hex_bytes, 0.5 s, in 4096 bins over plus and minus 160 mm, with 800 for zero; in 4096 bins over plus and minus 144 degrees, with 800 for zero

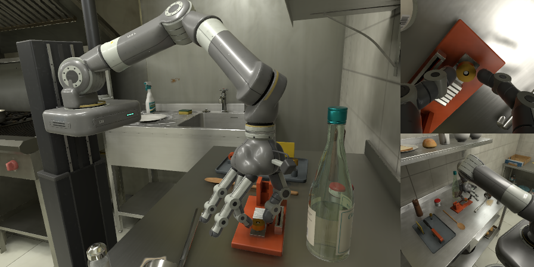R 109 331 527, -4 100 -8, -94 -6 -33, 28, tips 0 -27 176, 30 113 166, 0 24 178, -30 113 167. Camera 389, -1 25 97, 100 5 0

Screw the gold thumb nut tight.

80D7FF7957FC7DC788FFF80087D7D98007DB82480075F7CD8007E6814
